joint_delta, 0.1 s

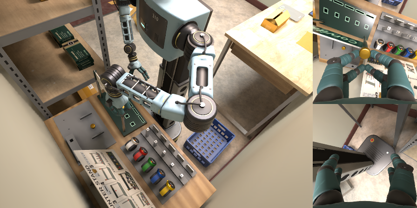R joints -23 52 -62 89 123 -8 5, 63 -168 762, 6 61 -79, 63 -64 -45, 112, tips 19 -66 131, 19 66 131, -19 66 131, -19 -66 131. L joints 88 56 -95 123 86 -86 -2, 390 177 1130, 0 0 -100, -35 94 0, 19, tips 19 18 130, 19 -18 131, -19 -5 127, -19 7 126. Torso joints 897. Base. Camera 555 580 1880, -36 -39 -85, -82 57 9

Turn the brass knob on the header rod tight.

R499497502496500499497500t500500500i500500500m500500500r500500500 L505475493495500503135485t500488496i500520492m500506497r500493497 T501 B500500500
